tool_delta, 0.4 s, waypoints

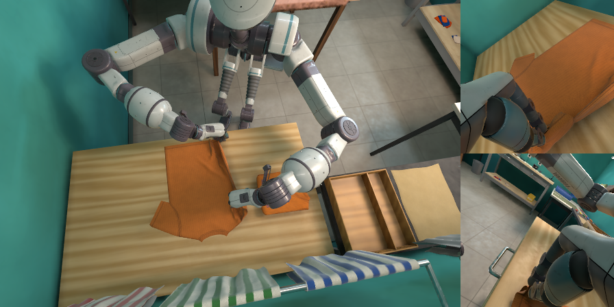R -24 978 432, 20 98 4, 96 -21 17, 0, tips 21 48 154, 30 64 155, 7 61 154. L 75 927 114, 9 100 2, 98 -9 17, 0, tips 20 -49 154, 30 -64 155, 4 -59 154. Base. Camera 1814, 3 94 33, 100 -3 0

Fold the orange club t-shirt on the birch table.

R501486496488500500501t505537483i498474488m499489494 L500462489492500500500t506463483i498525488m503510494 B500500500
